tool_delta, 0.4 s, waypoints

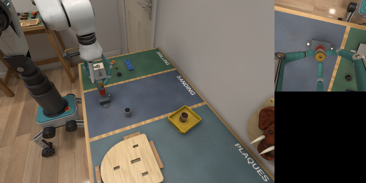R -174 431 449, 0 100 0, -2 0 100, 31, tips 0 -22 200, 19 11 200, -19 11 200. Base. Camera 534, -1 73 68, 100 2 0

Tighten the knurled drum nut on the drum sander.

R500500500500499387501t500501499i500500500m500499500 B500500500
